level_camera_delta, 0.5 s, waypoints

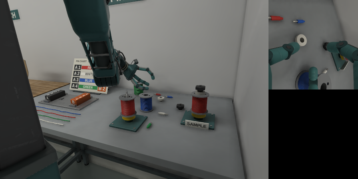R 63 264 896, 81 58 -9, 16 -37 -91, 57, tips 0 -37 153, 32 18 152, -32 19 153. Base. Camera 377, -2 31 95, 100 6 0

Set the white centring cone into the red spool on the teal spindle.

R546553507496500500499t500500500i500500500m500500500 B500500500
